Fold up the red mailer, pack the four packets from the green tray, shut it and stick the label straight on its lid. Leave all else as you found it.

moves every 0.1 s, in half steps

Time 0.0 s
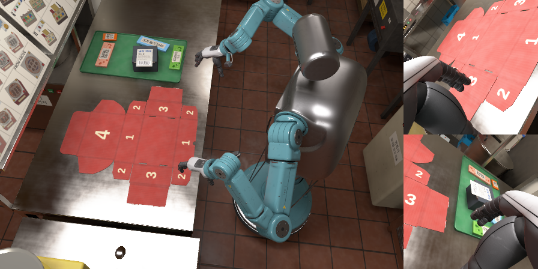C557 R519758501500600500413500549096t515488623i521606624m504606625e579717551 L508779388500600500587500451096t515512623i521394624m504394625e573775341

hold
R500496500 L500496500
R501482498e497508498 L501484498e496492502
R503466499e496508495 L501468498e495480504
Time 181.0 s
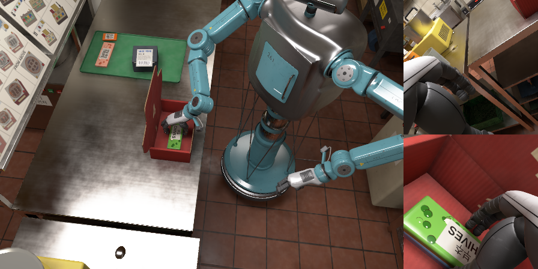C557 R485806453500600500401500510063t515506624i522584626m504585626e510744523 L591779376486599497597514522060t515491625i521416625m504415625e680694390

Rt500501500
R500470500
R500416500t500501500
R507388512e468454513
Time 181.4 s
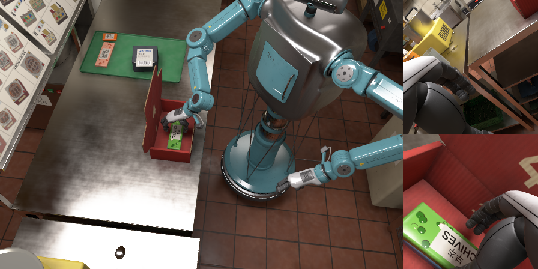C557 R485798453500600500401500510063t515507624i522585626m504586626e508741524 L591779376486599497597514522060t515491625i521416625m504415625e680694390

R518396531502500501500
R537428561502498504500
R555462592501496506500
R566484613501494506500e484510592
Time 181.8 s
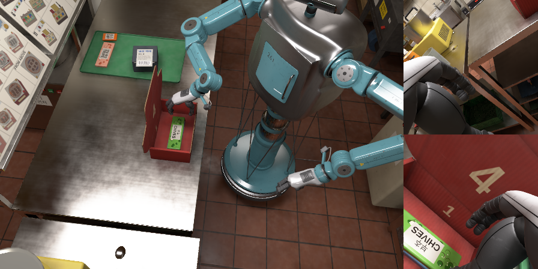C557 R492782465497600500400497509063t515507624i522585626m504586626e502737534 L591779376486599497597514522060t515491625i521416625m504415625e680694390

R570490621501494506500e482492588
R573492620501494506500e474454574
R574492618503494507500e468422553
R556494595e475426532
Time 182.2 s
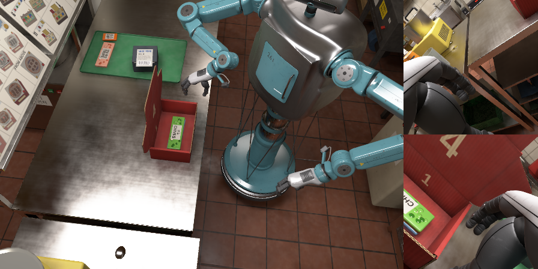C557 R507780490491600499400491504063t515507624i522585626m504586626e497729550 L591779376486599497597514522060t515491625i521416625m504415625e680694390

R527498550503498499500e490464515
R508502514e498488503
hold
hold
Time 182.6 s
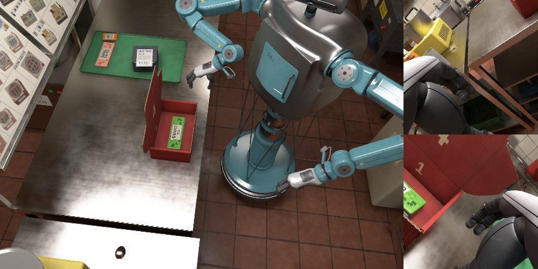C557 R511779496491600500400491503063t515507624i522585626m504586626e496724552 L591779376486599497597514522060t515491625i521416625m504415625e680694390

B500500501
B498493509
B494481524
B489468541
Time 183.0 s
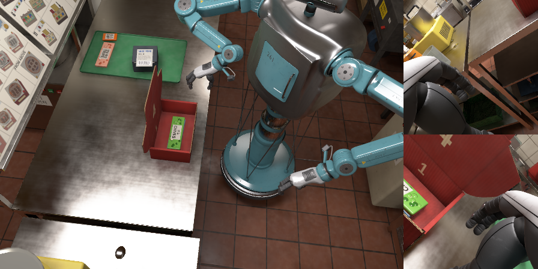C557 R510780495491600500400491499063t515507624i522585626m504586626e493724551 L594779378486599497596514525060t515491625i521416625m504415625e683694396

B486457554
B485451562
B485449564
B486451562
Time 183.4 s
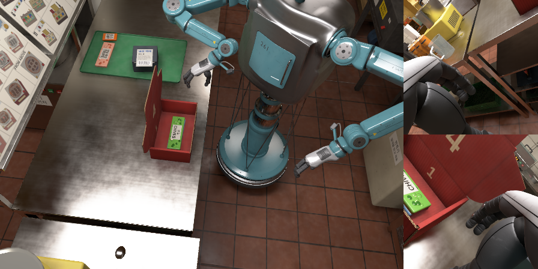C557 R507780499492600498402491481063t515507624i522585626m504586626e480724550 L611779399487599494590514542060t515491625i521416625m504415625e695694432

B487456555
B490466543
B494479527
R500500496 B498492511
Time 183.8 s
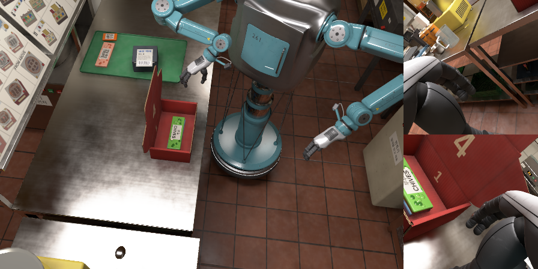C557 R504780500492600497406491468063t515507624i522585626m504586626e471724547 L621778416488599492583514554060t515491625i521416625m504415625e699694459

hold
hold
hold
hold
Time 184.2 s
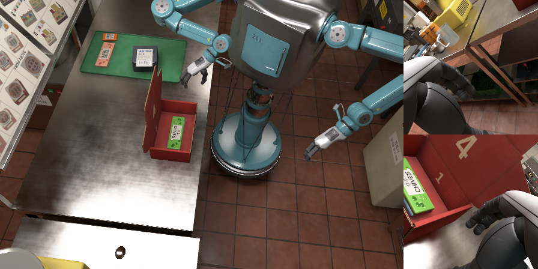C557 R504779500492600497406491468063t515507624i522585626m504586626e471724547 L621779415488599493583514554060t515491625i521416625m504415625e699694459

hold
hold
R453502529500506500500t500498500i500503500m500503500e477466552
R404504562501510498500t500493500i500508500m500508500e462448616
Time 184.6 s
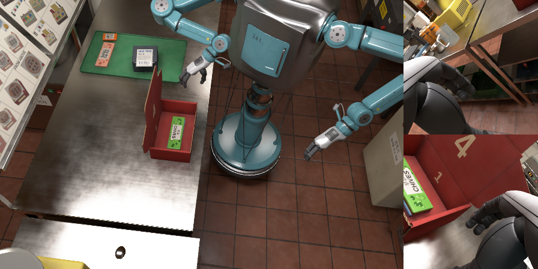C557 R500780502492600497405491469064t515507624i522586626m504586626e469721550 L621779415488599493583514554060t515491625i521416625m504415625e699694459

R382504577500512496500t500493500e469452653
R384506578500514496500e488464656
R384506573499514497500e508474652
R384506573500514500500
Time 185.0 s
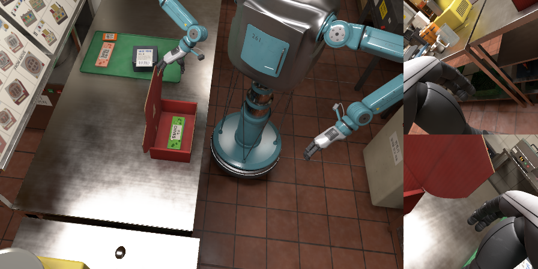C557 R476781518495600498403494478078t515500624i522593626m504593626e465713583 L621779415488599493583514554060t515491625i521416625m504415625e699694459

R383504575500514500500
R383504575501514498500
R383506575499512497500
R384506573499512497500
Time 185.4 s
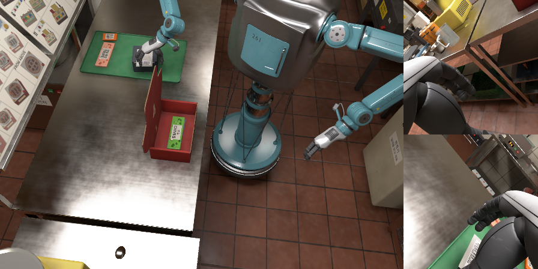C557 R451782533496600499401496488078t515500624i522593626m504594626e473710606 L621779415488599493583514554060t515491625i521416625m504415625e699694459

R385504576501514498500
R384504573501514498500
R384506573500514500500
R384506573500512500500
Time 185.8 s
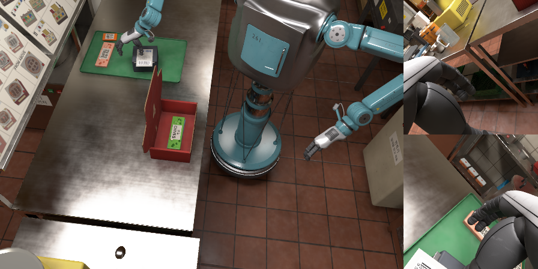C557 R426783549498600500400498497078t515500624i522593626m504594626e477708614 L621779415488599493583514554060t515491625i521416625m504415625e699694459

R386506574501512498500
R384504573501514498500
R384504573500514500500
R392504569500512500500
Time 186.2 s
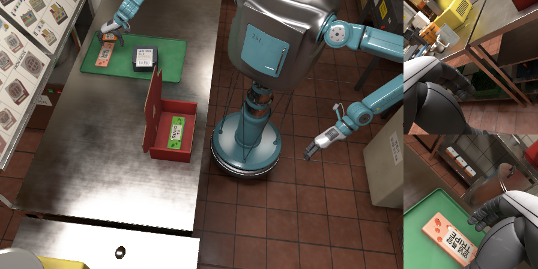C557 R402784565500600500400500507078t515500624i522593626m504594626e475709611 L621779415488599493583514554060t515491625i521416625m504415625e699694459

R433502542500508500500
R475502513
hold
hold
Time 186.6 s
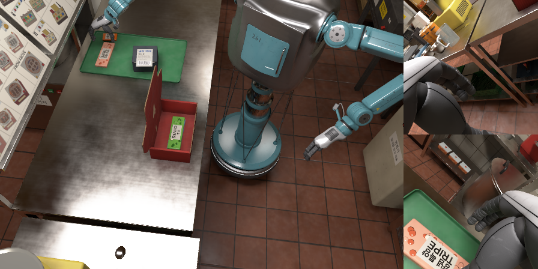C557 R393785571500600500401500510078t515500624i522593626m504594626e473710608 L621779415488599493583514554060t515491625i521416625m504415625e699694459

hold
hold
hold
hold
hold
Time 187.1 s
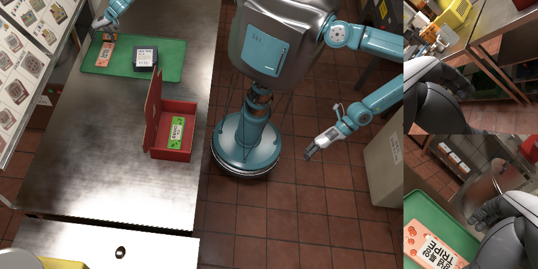C557 R393785570500600500401500510078t515500624i522593626m504594626e473710608 L621779415488599493583514554060t515491625i521416625m504415625e699694459

R493544500
R486584503500498500500
R485596502
R486584503500498500500
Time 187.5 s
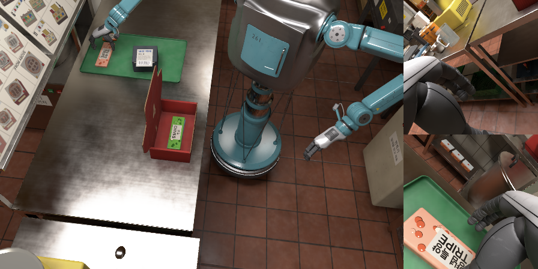C557 R391801571500600500400500509078t515500624i522593626m504594626e470714601 L621779415488599493583514554060t515491625i521416625m504415625e699694459

R493566503
R499548502
R500526500
hold
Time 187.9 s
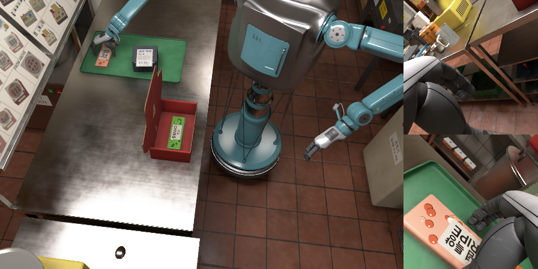C557 R390809571500600500400500509078t515500624i522593626m504594626e469720595 L621779415488599493583514554060t515491625i521416625m504415625e699694459

hold
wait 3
R498498499
hold
hold
